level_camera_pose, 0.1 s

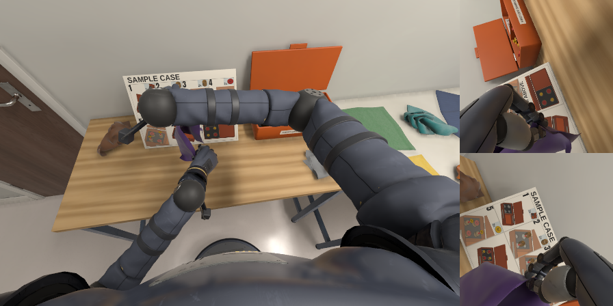R -155 407 394, 23 91 34, -55 -16 82, 0, tips 15 39 124, 25 49 125, 6 49 126, -10 43 56, -22 42 51. L -113 539 319, -54 55 64, -79 -8 -61, 0, tips 14 -38 125, 24 -47 125, 6 -49 126, -10 -40 60, -21 -39 54. Base. Head -8 58. Camera 1526, 0 85 53, 100 0 0
R461602348523591534445484582000t500500500i500500500m500500500r500500500l500500500 L472635330446555564421492439000t500500500i500500500m500500500r500500500l500500500 B500500500 E500500

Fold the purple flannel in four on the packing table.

Rt504535482i493484492m498481488 L471634330446556563421492440000t507456475i492519489m497522486r500499497l500499498
